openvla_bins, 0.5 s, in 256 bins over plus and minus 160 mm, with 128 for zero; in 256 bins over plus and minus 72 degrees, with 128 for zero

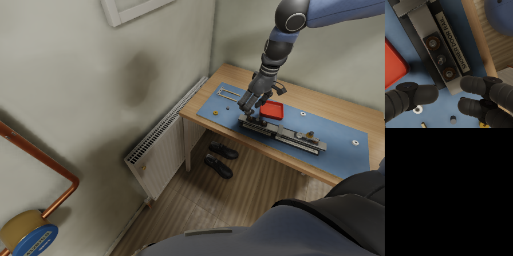R 257 -82 707, -1 62 78, -84 42 -34, 25, tips 0 -24 158, 15 23 160, -15 23 160. Base. Camera 606, 1 -62 -78

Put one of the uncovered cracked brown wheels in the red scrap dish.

128 144 147 129 129 127 41 128 128 128 128 128 128 128 128 128 128 128 128
